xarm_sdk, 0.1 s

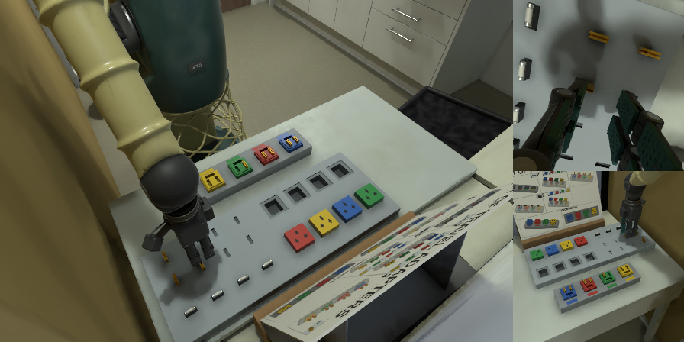R 724 -271 86, -1 0 -100, -100 4 1, 34. Camera 1062 -315 705, -55 32 -77, 55 84 -4
arm.set_servo_cartesian([724.1, -271.0, 85.9, 179.3, 0.0, -92.1])
arm.set_gripper_position(260)

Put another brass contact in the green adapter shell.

arm.set_servo_cartesian([740.7, -292.2, 76.5, 179.7, -0.4, -92.1])
